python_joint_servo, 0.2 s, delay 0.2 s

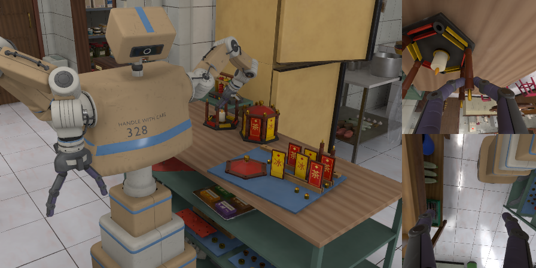R joints -9 138 21 128 -59 38 63, 290 -373 243, 0 0 -100, 0 100 0, 126, tips 0 -74 146, 0 74 147. L joints 47 124 -115 71 -65 23 141, -255 675 122, -54 -15 -83, 26 -97 0, 11, tips 0 14 145, 0 -13 145. Torso joints 430. Base. Camera 1140 -734 790, -68 63 -38, 67 74 1
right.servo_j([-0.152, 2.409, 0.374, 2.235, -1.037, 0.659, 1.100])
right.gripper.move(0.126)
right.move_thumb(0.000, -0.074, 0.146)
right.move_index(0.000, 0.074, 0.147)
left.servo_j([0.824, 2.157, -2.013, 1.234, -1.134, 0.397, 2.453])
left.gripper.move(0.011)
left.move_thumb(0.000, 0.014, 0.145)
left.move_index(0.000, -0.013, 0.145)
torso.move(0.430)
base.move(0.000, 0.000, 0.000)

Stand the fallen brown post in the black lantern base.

left.servo_j([0.809, 2.150, -1.989, 1.254, -1.147, 0.374, 2.472])
left.gripper.move(0.000)
left.move_thumb(0.000, -0.004, 0.137)
left.move_index(0.000, 0.014, 0.130)
